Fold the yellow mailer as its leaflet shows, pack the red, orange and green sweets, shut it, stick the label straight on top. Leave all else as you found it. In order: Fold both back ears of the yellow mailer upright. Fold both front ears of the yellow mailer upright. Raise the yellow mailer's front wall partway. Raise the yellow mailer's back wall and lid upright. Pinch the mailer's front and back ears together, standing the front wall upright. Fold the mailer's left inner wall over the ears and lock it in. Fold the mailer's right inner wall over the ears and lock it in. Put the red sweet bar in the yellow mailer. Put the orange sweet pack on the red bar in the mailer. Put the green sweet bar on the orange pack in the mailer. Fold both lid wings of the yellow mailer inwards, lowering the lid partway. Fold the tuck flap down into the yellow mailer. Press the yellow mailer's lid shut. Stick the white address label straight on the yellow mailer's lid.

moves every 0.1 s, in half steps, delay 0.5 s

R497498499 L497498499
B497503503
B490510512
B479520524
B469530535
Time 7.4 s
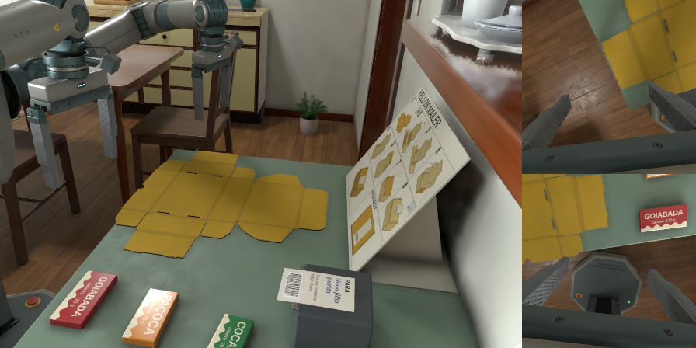C527 R420596433500600500456500410128e389541355 L468608553500600500456500410128e408555612

B462537542
B458540548
B456541550
B457540549
B461536544
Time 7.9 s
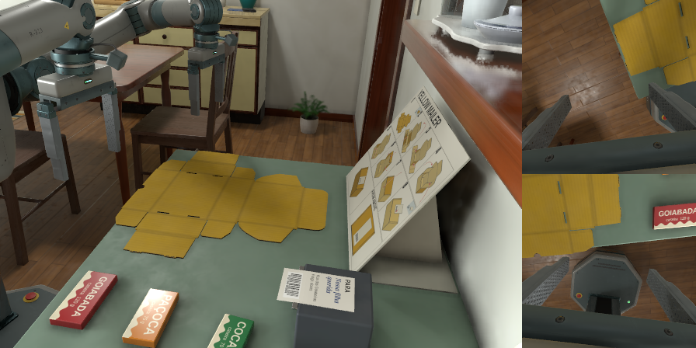C527 R419596449500600501461501408128e393541370 L459608572499600501462500408128e395555628

L497496497 B468530537
B477522527
B488513515
hold
hold
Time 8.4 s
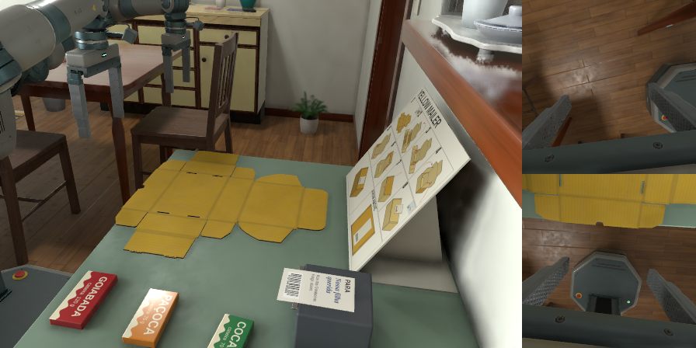C527 R409596497500600500478500402128e398541413 L427608625500600500478500402128e355555667

hold
hold
hold
hold
hold
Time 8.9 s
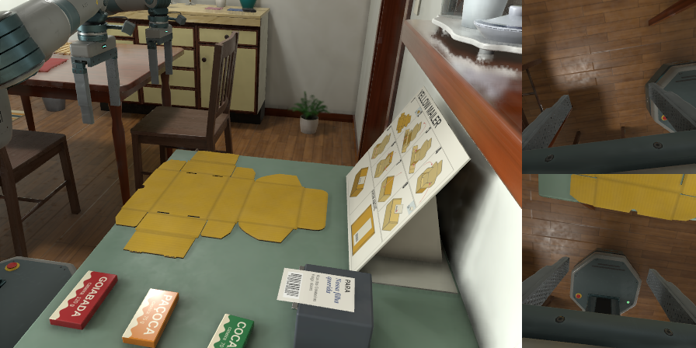C527 R406596509500600500483500401128e398542425 L417608638500600500483500401128e343554677

hold
R497498499
hold
L496500502
L496502502497498499500
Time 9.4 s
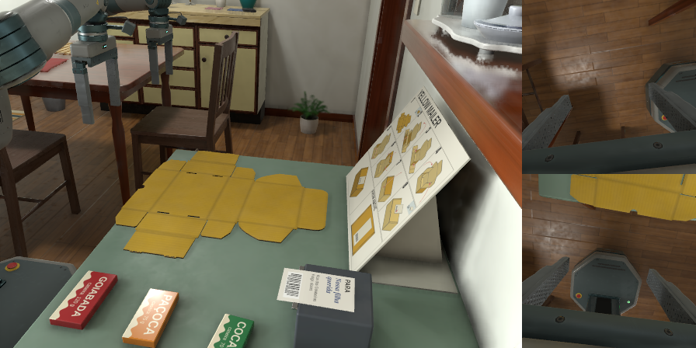C527 R405596510500600500483500401128e398541426 L417608638500600500483500401128e342555677

L496504502
L494504501496496500500
L494506501496496500500
L494508501496494500500
L496510500496494500500
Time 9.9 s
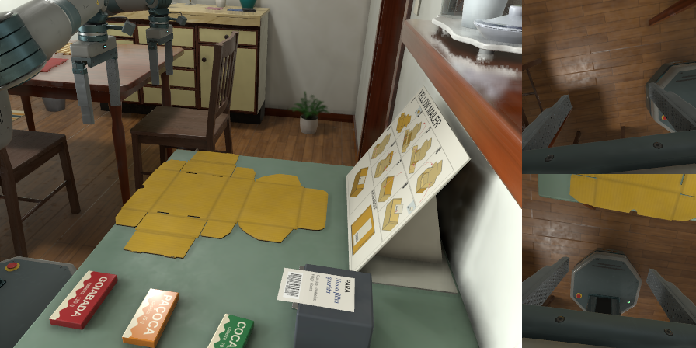C527 R405596510500600500483500401128e398541426 L417608638500600500484500401128e342556677

L496512500494494501500
L496514500494494501500e502526504
L497516497492494501500e506534504
L499518494492494501500e511542504
L500518491492494501500e512544503
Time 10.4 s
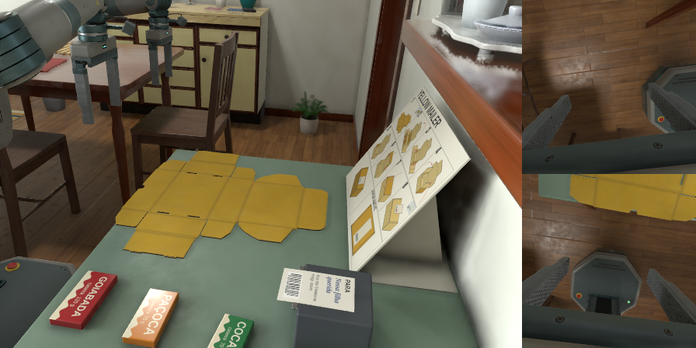C527 R405596510500600500483500401128e398541426 L416610639500600496487496401128e342560678

L503518488492496501500e512544503
L503518483492496501500e516544502
L506516480492498501500e524548500
L509516476492498501500
L514516472492500501500
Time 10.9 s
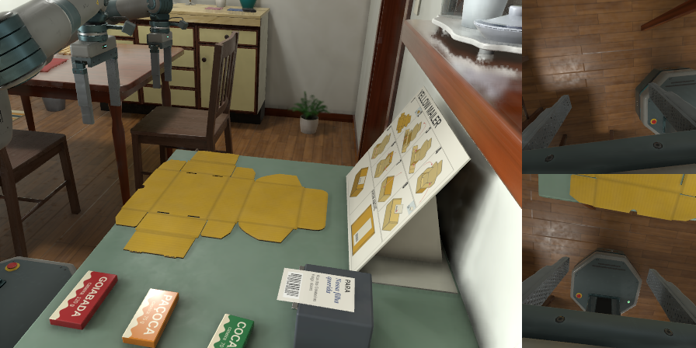C527 R405596510500600500483500401128e398541426 L416614638499600491491491401128e342566679

L516514467493500503500
Re502502504 L517512464493502503500e544544491
L520508462495502502500e546538490
Re503504501 L523504459496502502500e546526486
L526500456496504502500e553524485
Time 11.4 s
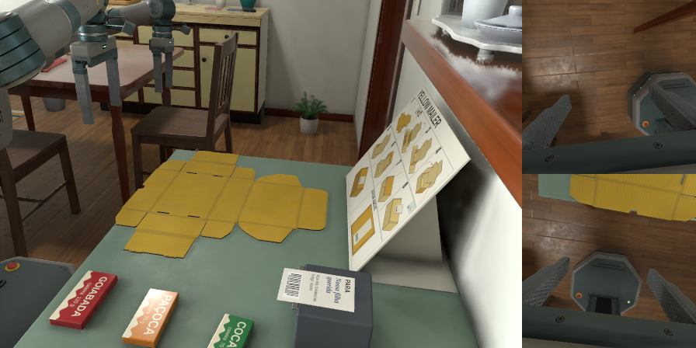C527 R405596510500600500483500401128e398541426 L418618634499599485493484401128e345574679

L526496456498504501500e554516485
L526492456500506500500e555510482
L526488456e555506480
L524484456502506499500e556498479
L525482458504506498500e554494478
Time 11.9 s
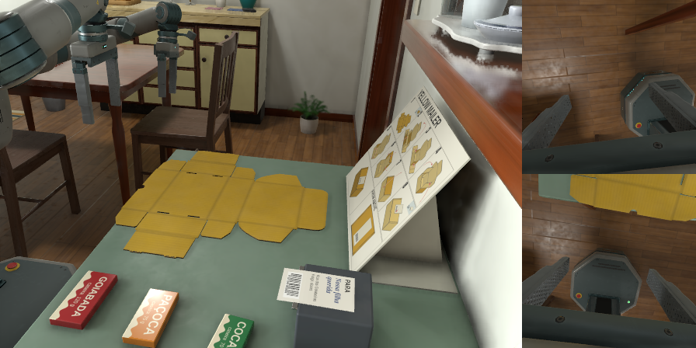C527 R405596510500600500483500401128e398541426 L423620627496598481492480402128e354581677

L523478459506506499500e554490478
L524476461506506499500e553486476
Re501500502 L523472463508506499500e550480475
L522470466507506497500e544476476
L519468470509504496500e541472475
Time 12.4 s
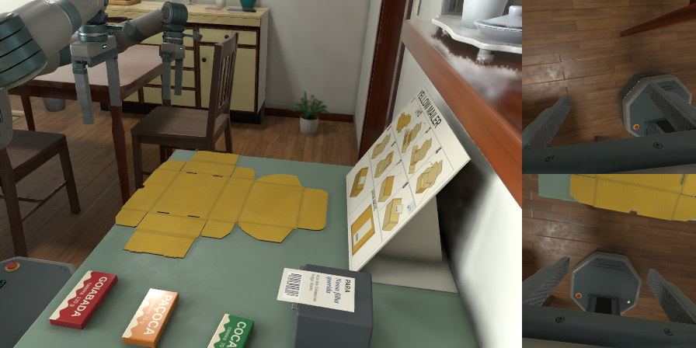C527 R405596510500600500483500401128e398542426 L428618618495598481488481403128e365582673

L518468472509504496500e540470476
L515468476510502498500e536470477
L514468478510502498500e530468480
L512470482509502496500e525470482
L511470484509502496500e523472483
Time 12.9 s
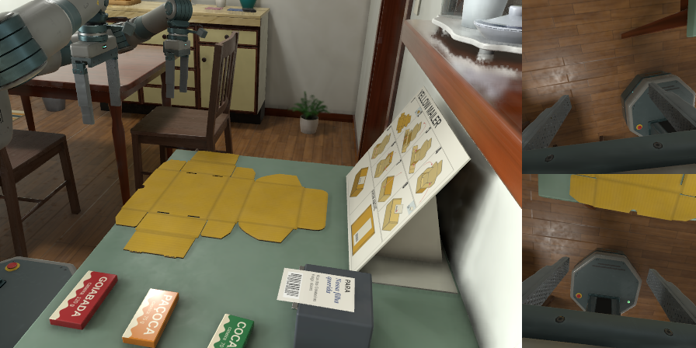C527 R405596510500600500483500401128e398541426 L434613611496599487484486402128e375578669

L510472487509502496500e519472485
L509474490509502496500e518474486
L507476490507500497500e514474487
L505480491505500498500e512478488
L504482494505500498500
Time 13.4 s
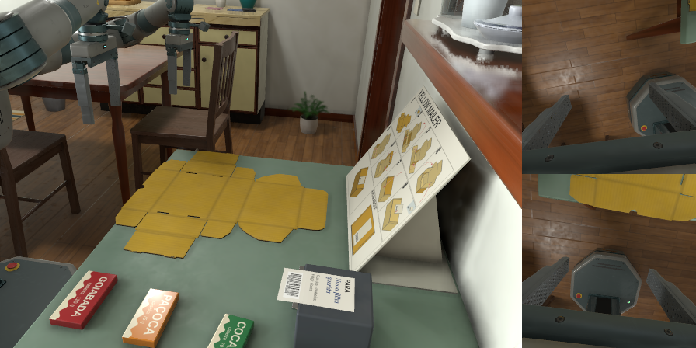C527 R405596510500600500483500401128e398541426 L437607607498600494482493402128e381572665

L502486495
hold
hold
hold
L497496499
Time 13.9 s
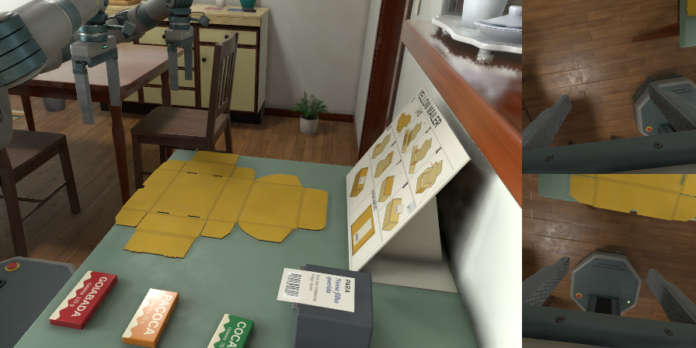C527 R405596510500600500483500401128e398541426 L439603605500600499482499402128e383567662

hold
L497496497
L495494498
hold
L497494497
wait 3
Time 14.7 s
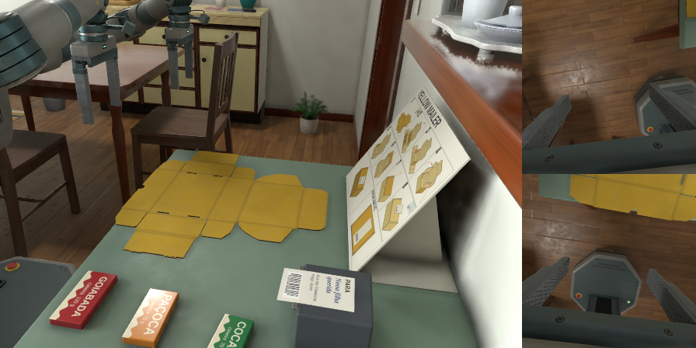C527 R405596510500600500483500401128e398541426 L439602605500600500482500402128e384566662

R528506465500500500487 L520502462500500500487e527482477
R559514432500500500474 L544508428500500500474e555470451
R586522403 L566512396e579466427
R596526391500500500488 L574514386502500499488
R596524391 L574514386
R595524394499500498487 L570516388501500497487
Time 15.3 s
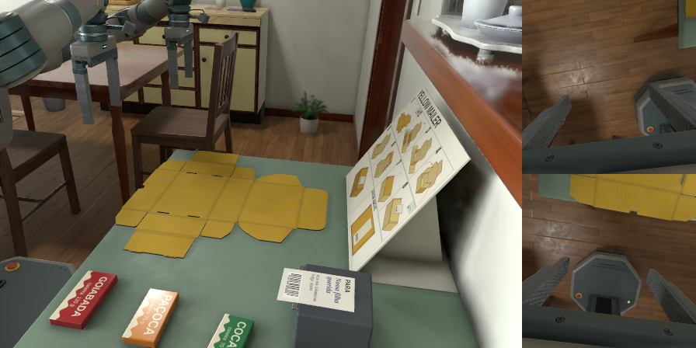C527 R406596509500600500483500401114e398542425 L439602604500600499482499402127e384565661

R595522394 L570516388
R597524393499502498487 L571516385500500500487
R596524391 L573514384
R597524393499502498487e491526469 L573514384499500498487e566496387
R595524394e492522477 L572516387e562494383
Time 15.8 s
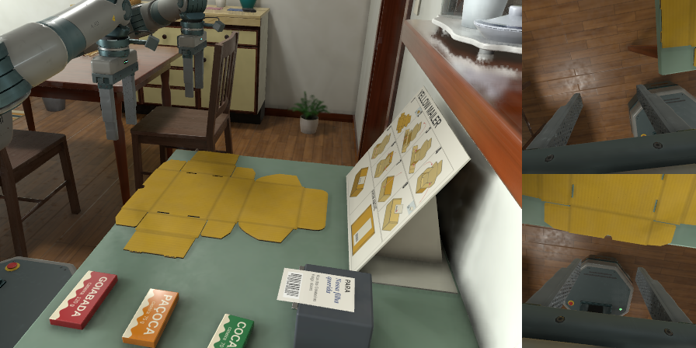C527 R425601489499600500483500401077e395550411 L454605583500600500482500402077e401560645

R597522393499500498487e496518486 L572514387499500498488
R597524393 L572514387
R597524393499500498487 L574516386501500497487
R596530396 L574524390
R594536401498500496475 L574534395501500497474
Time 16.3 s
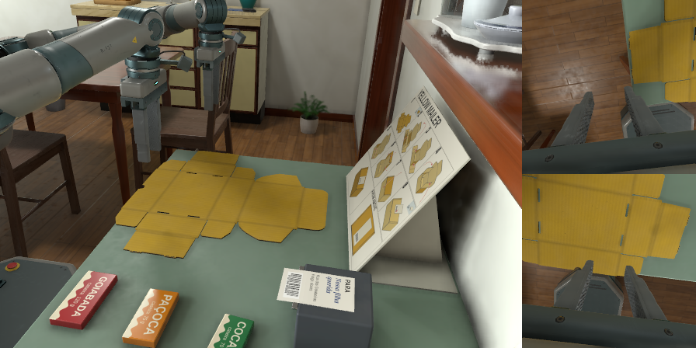C527 R446606467499600501482500402051e393557403 L469608560499600500482500402051e416559623

R586560418 L567558415
R573586439 L556584438
R553612466e522558525 L539610465e513558446
R534624487 L525618482498500496500
R515606500 L510600493
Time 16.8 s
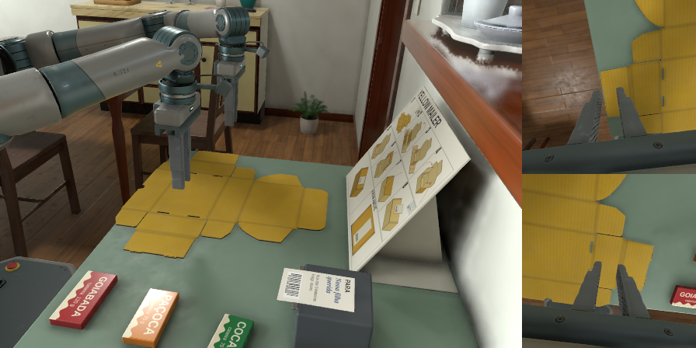C527 R466612446499600501482501402000e394561403 L485613537499600501482501402000e426560596

R505574502 L502572499
R501538502 L498538501
R498516501
hold
hold
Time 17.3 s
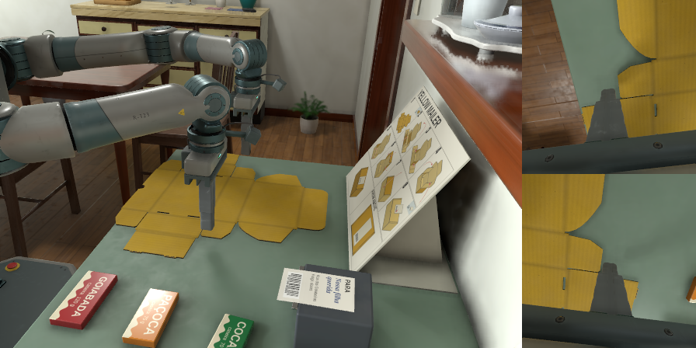C527 R476633438499600500482500402000e397572407 L493633528499600501482501402000e429570584

R499502503 L496500491
R500500504 L495498483
R501498506 L493496479
R500498511 L494496481
hold
R500494509 L498492495
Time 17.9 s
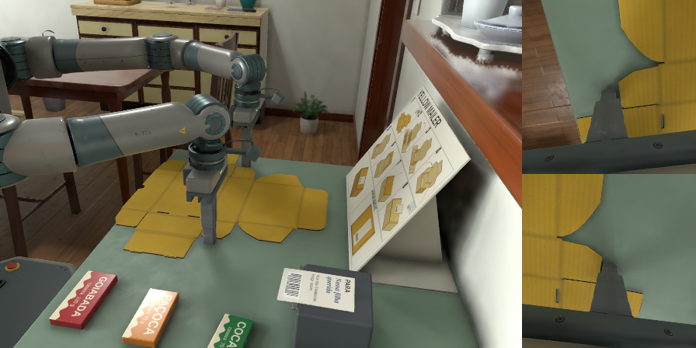C527 R477637438500600500482500402000e397575406 L493638528500600500482500402000e429573585

R500486509 L498484495
R500474509 L497474493
R499464513 L493464490
R499460518 L492460488
R500462520 L493462484
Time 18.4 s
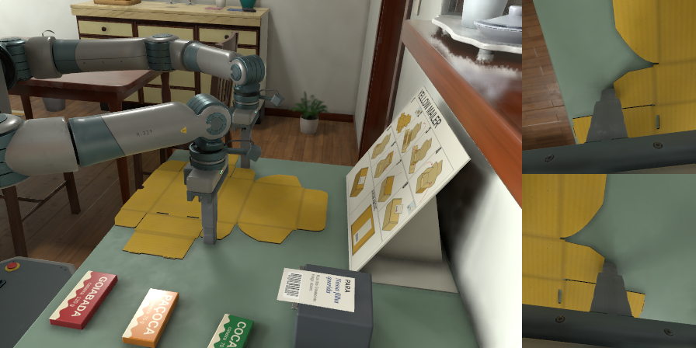C527 R477637438500600500482500402000e397574407 L493638526500600501482501402000e429573583

R499468518 L495468485498500501500
R499482503 L497484499
R496500486 L501502517
R494528481 L501530522
R494546487e499524494 L501548517e503526507
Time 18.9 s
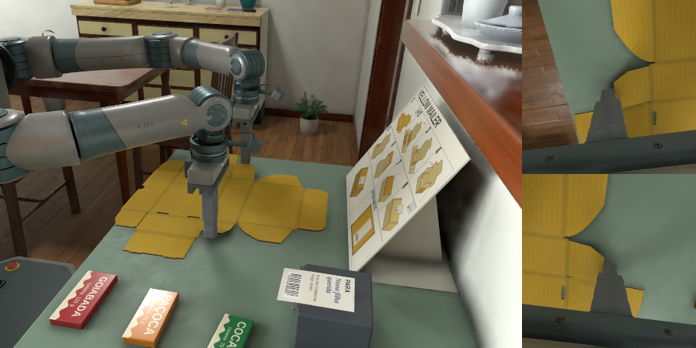C527 R477633439500600499482499402000e398572408 L493632525500600501482501402000e429570581

R496540502 L496542502
R499520512502500499500 L495520489497500499500
R502492519516500497500 L495492483484500503500
R501472522531500495500 L494472481469500505500
R503460531542500492500 L491460471458500508500
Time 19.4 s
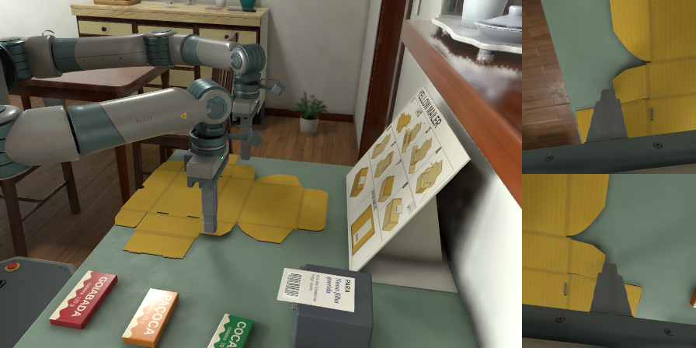C527 R477632438500600500482500402000e397573407 L493632526500600501482501402000e429571583

R504456544546500490500 L490456458453500508500
R510456572542498492500 L484456430458500508500
R516466600534498493500 L478466402466500507500
R520494618523498497500e527514547 L477494385477500503500e505514452
R518514610 L478516392
